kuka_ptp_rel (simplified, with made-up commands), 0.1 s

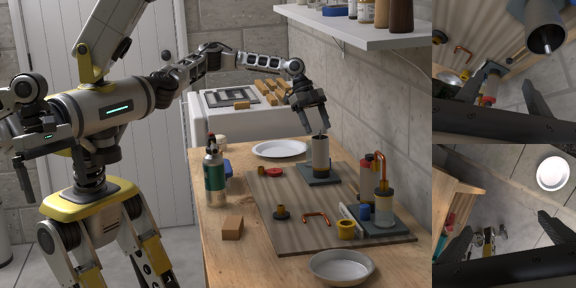R joints 130 85 -99 123 -79 104 -136, 339 -360 346, 22 -1 -97, -9 -100 0, 110. L joints 54 107 -67 82 126 -59 127, 352 607 221, 48 -17 -86, 35 94 1, 65. Torso joints 388. Base. Camera 1368 -1006 772, -64 71 -29, 75 65 -8

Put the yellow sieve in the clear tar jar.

L: PTP_REL {A1 -0.52, A2 -3.76, A3 2.97, A4 -0.34, A5 -4.15, A6 -3.66, A7 -0.29}
